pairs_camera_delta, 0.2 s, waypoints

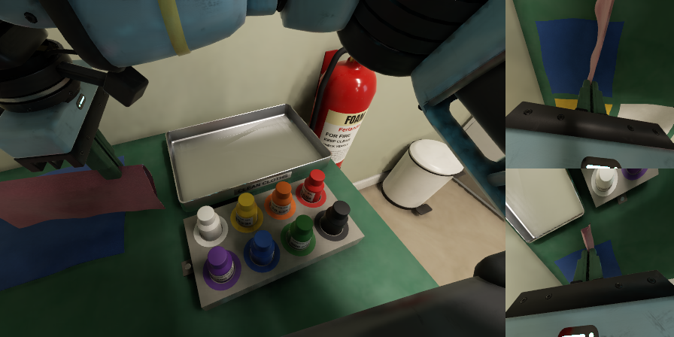R -193 -1 297, -2 58 81, 16 81 -57, 2. L -366 22 279, -1 57 82, 15 81 -56, 2. Base. Head -14 50. Camera 392, 0 -64 -77

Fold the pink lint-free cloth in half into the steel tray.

R: position x=+4 y=-18 z=+8 rotation rx=-0.6 ry=+0.1 rz=+0.0 grip=-1 | L: position x=+5 y=-15 z=+5 rotation rx=+0.2 ry=-0.2 rz=-0.2 grip=+2 | base forward=+0 left=+0 turn_left=+0.0 | head pan=+0.2 tilt=+0.0
